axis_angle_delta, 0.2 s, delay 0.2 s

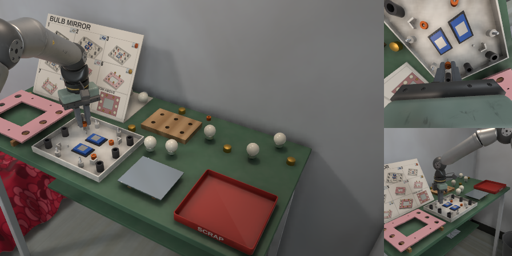R 627 192 54, 0 0 -100, -89 45 0, 14. Base. Camera -29 -535 702, 72 37 -58, 48 -88 3

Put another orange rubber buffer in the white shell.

position: 0.0 0.0 -2.9; gripper: 0.7
base: 0.0 0.0 0.0
